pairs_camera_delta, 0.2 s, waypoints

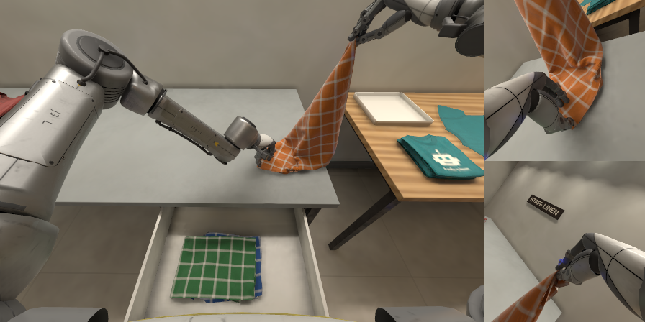R 297 -320 466, -38 11 92, -45 -89 -8, 0, tips 17 41 136, 26 55 136, 6 54 137, -11 51 131. L 88 -2 724, 1 65 76, -69 56 -47, 32, tips 15 -27 135, 25 -75 136, 6 -75 135, -11 -76 131. Base. Head 0 49. Camera 1362, 0 -66 -75

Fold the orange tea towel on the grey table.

R: position x=+0 y=+0 z=+0 thumb thumb_x=+3 thumb_y=+23 thumb_z=-9 index index_x=-4 index_y=-12 index_z=-5 middle middle_x=+0 middle_y=-7 middle_z=-4 ring ring_x=+0 ring_y=+0 ring_z=+0 | L: position x=+0 y=+2 z=+2 grip=-1 thumb thumb_x=+0 thumb_y=+0 thumb_z=+0 index index_x=+0 index_y=+0 index_z=+0 middle middle_x=+0 middle_y=-1 middle_z=+0 ring ring_x=+0 ring_y=+0 ring_z=+0 | base forward=+0 left=+0 turn_left=+0.0 | head pan=+0.1 tilt=+0.0
